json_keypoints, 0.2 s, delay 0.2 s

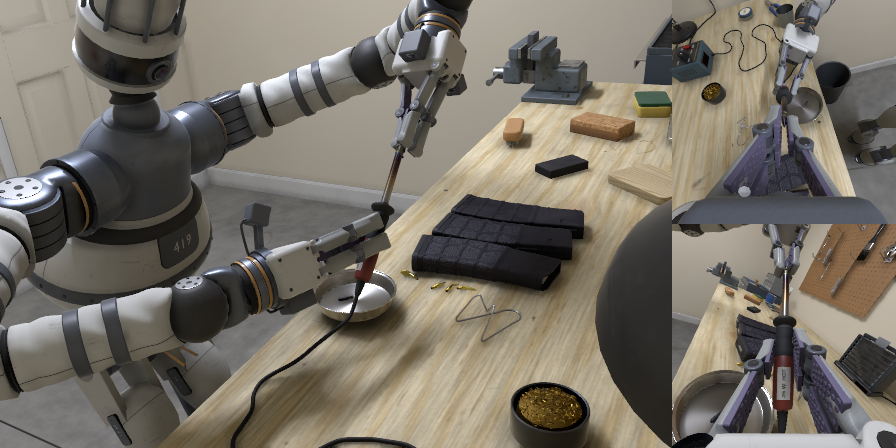R 472 -69 114, 39 92 0, 82 -35 45, 20. L 477 49 200, 3 -74 -67, -97 14 -19, 5. Camera 853 -731 499, -48 76 -43, 86 50 -9
{"right": {"points": [425.5, -179.9, 113.6, 456.0, -62.4, 105.1, 489.0, -76.6, 123.2]}, "left": {"points": [473.3, 137.6, 281.0, 464.8, 50.6, 197.8, 489.2, 47.2, 202.7]}}

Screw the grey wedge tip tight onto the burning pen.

{"right": {"points": [425.7, -179.8, 113.8, 464.2, -65.8, 109.9, 480.6, -72.8, 118.9]}, "left": {"points": [473.3, 137.6, 281.0, 457.6, 51.7, 196.3, 496.4, 46.2, 204.2]}}
